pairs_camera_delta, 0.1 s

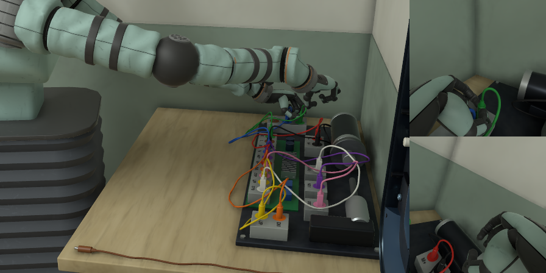R 277 -75 1379, 12 66 75, 94 -31 12, 11, tips 15 23 90, 14 56 91, 5 36 62. L 266 -50 1596, 56 82 -13, -66 35 -67, 2, tips 17 -28 92, 15 -48 93, 6 -38 53. Base. Camera 1484, 1 -92 -40

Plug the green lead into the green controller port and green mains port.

R: position x=+1 y=+0 z=+0 grip=+1 thumb thumb_x=+0 thumb_y=+0 thumb_z=+0 index index_x=+0 index_y=+0 index_z=+0 middle middle_x=+0 middle_y=+0 middle_z=+0 | L: position x=+0 y=-2 z=+0 grip=-1 thumb thumb_x=-3 thumb_y=-2 thumb_z=-4 index index_x=+0 index_y=+0 index_z=-4 middle middle_x=+0 middle_y=+1 middle_z=+6 | base forward=+0 left=+0 turn_left=+0.0
